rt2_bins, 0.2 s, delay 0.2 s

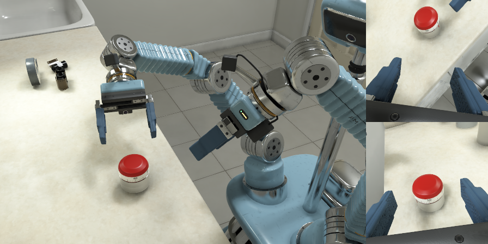R 575 -19 941, 20 91 -35, 98 -21 0, 94. L 461 124 984, 59 -29 -75, -75 -53 -39, 73. Camera 703 554 1416, -32 -72 -61, -92 40 0

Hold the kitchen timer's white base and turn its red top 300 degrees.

0 129 134 123 128 128 128 0 128 128 128 128 128 128 57
